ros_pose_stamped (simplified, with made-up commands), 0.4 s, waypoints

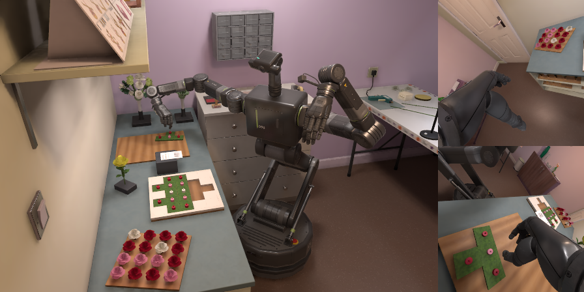R 172 -646 108, 1 1 -100, 21 98 1, 17, tips 15 24 124, 15 70 125, 6 43 74, -10 40 66, -22 40 59. L 452 329 421, 0 0 -100, -100 0 0, 96, tips 15 12 123, 21 -106 124, 4 -106 125, -13 -107 122, -28 -104 102. Base. Camera 1548 667 973, -73 -50 -48, -55 83 -3
right_pose: {position: {x: 0.1719, y: -0.6462, z: 0.1085}, orientation: {x: 0.104, y: 0.995, z: 0.003, w: 0.003}}
right_gripper: {position: 0.0175}
right_thumb: {thumb_x: 0.0147, thumb_y: 0.0241, thumb_z: 0.1243}
right_index: {index_x: 0.0153, index_y: 0.0698, index_z: 0.1254}
right_middle: {middle_x: 0.0060, middle_y: 0.0433, middle_z: 0.0740}
right_ring: {ring_x: -0.0096, ring_y: 0.0400, ring_z: 0.0657}
right_little: {little_x: -0.0216, little_y: 0.0396, little_z: 0.0594}
left_pose: {position: {x: 0.4519, y: 0.3289, z: 0.4213}, orientation: {x: -0.708, y: 0.707, z: 0.000, w: 0.001}}
left_gripper: {position: 0.0960}
left_thumb: {thumb_x: 0.0150, thumb_y: 0.0120, thumb_z: 0.1231}
left_index: {index_x: 0.0211, index_y: -0.1057, index_z: 0.1242}
left_middle: {middle_x: 0.0040, middle_y: -0.1062, middle_z: 0.1253}
left_ring: {ring_x: -0.0125, ring_y: -0.1069, ring_z: 0.1215}
left_little: {little_x: -0.0281, little_y: -0.1044, little_z: 0.1022}
base: {forward: 0.0000, left: 0.0000, turn_left: 0.000}

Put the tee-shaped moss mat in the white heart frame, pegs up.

right_pose: {position: {x: 0.1548, y: -0.6613, z: 0.0727}, orientation: {x: 0.106, y: 0.994, z: -0.001, w: 0.002}}
right_gripper: {position: 0.0173}
right_thumb: {thumb_x: 0.0149, thumb_y: 0.0250, thumb_z: 0.1243}
right_index: {index_x: 0.0149, index_y: 0.0699, index_z: 0.1253}
right_middle: {middle_x: 0.0058, middle_y: 0.0437, middle_z: 0.0743}
right_ring: {ring_x: -0.0096, ring_y: 0.0400, ring_z: 0.0659}
right_little: {little_x: -0.0215, little_y: 0.0396, little_z: 0.0594}
left_pose: {position: {x: 0.4521, y: 0.3286, z: 0.4212}, orientation: {x: -0.708, y: 0.707, z: 0.000, w: 0.001}}
